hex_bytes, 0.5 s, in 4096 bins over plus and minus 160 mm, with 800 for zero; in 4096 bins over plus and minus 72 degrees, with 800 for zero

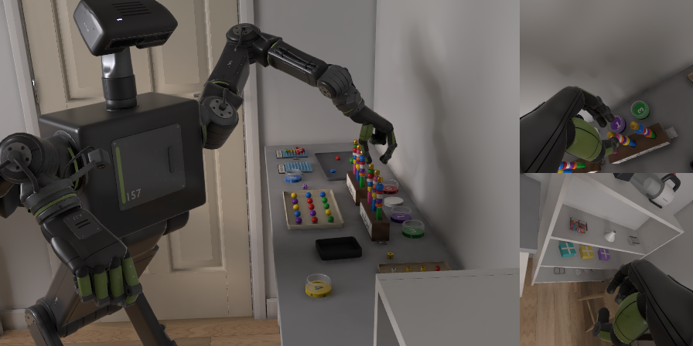R -218 420 674, 1 100 0, 82 -1 -57, 13, tips 17 27 106, 18 67 107, 7 44 74, -10 40 66, -21 39 60. L 274 459 1369, 0 100 1, -99 0 -11, 22, tips 15 -28 125, 23 -65 126, 6 -65 125, -10 -40 66, -21 -39 60. Base. Camera 660, -1 34 94, 100 4 0

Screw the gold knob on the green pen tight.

800805802800800800DD08008008008008008008008008008008008008008008009248288387FE7F644BC6B800800800800800800800800800800800800800800800800800800
